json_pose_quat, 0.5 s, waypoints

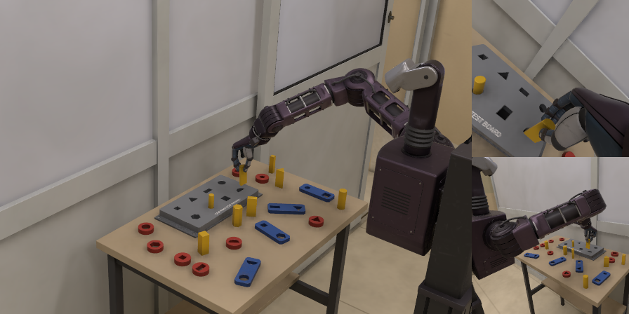R 609 -100 107, -6 1 -100, 100 -1 -6, 8, tips 13 29 104, 20 49 105, 5 49 105, -8 35 47, -18 35 43. Base. Camera -451 1395 1051, 53 -72 -44, -79 -61 5
{"arm": {"position": [0.609, -0.100, 0.107], "rotation": [0.023, -0.711, -0.702, 0.018], "gripper": 0.008, "thumb": [0.013, 0.029, 0.104], "index": [0.020, 0.049, 0.105], "middle": [0.005, 0.049, 0.105], "ring": [-0.008, 0.035, 0.047], "little": [-0.018, 0.035, 0.043]}, "base": [0.000, 0.000, 0.000]}

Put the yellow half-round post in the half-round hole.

{"arm": {"position": [0.618, -0.106, 0.097], "rotation": [0.021, -0.710, -0.703, 0.016], "gripper": 0.000, "thumb": [0.013, 0.041, 0.100], "index": [0.019, 0.043, 0.103], "middle": [0.005, 0.043, 0.102]}}
